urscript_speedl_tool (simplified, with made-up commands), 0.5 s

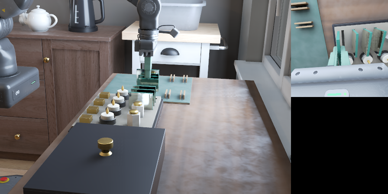R 13 339 1245, 0 100 0, -14 0 -99, 6. Base. Camera 464, 0 32 95, 100 -1 0

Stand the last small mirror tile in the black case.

speedl(in_tool([-0.008, 0.024, 0.023, 0.00, 0.00, 0.01]), a=5)
rq_move(246)
set_base([0.000, 0.000, 0.000])
